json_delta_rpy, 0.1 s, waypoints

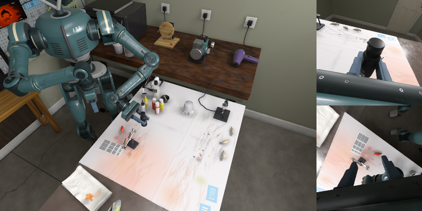R 439 60 1050, 0 0 -100, -100 -3 0, 59. L 518 289 927, 69 64 -34, 68 -73 1, 29. Camera 1151 163 1723, -65 21 -73, 32 95 -2

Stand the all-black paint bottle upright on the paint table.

{"right": {"position": {"x": 0.0, "y": 0.1, "z": -0.5}, "rotation": {"roll": 0.0, "pitch": 0.1, "yaw": 0.0}}, "left": {"position": {"x": 0.9, "y": 29.8, "z": 0.9}, "rotation": {"roll": 0.1, "pitch": 0.2, "yaw": 4.5}, "grip": 0.21}}
